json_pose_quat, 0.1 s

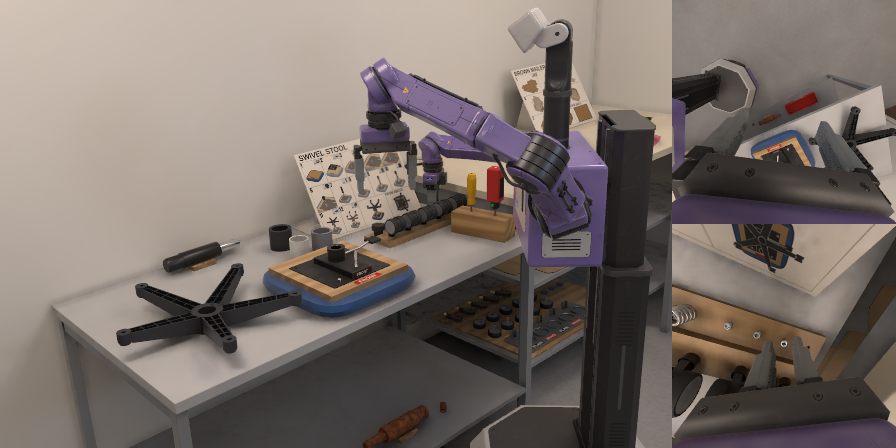R 340 -661 744, 0 -1 -100, -23 -97 1, 26. L 440 344 1134, 0 0 -100, 98 17 0, 94. Base. Camera 353 1843 1600, 12 -93 -34, -99 -11 -6
{"right": {"position": [0.340, -0.661, 0.744], "rotation": [0.003, 0.993, -0.117, -0.001], "gripper": 0.026}, "left": {"position": [0.440, 0.344, 1.134], "rotation": [0.001, 0.643, 0.766, 0.001], "gripper": 0.094}, "base": [0.000, 0.000, 0.000]}

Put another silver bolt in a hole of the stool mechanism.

{"right": {"position": [0.340, -0.660, 0.731], "rotation": [-0.001, 0.993, -0.117, 0.000]}}
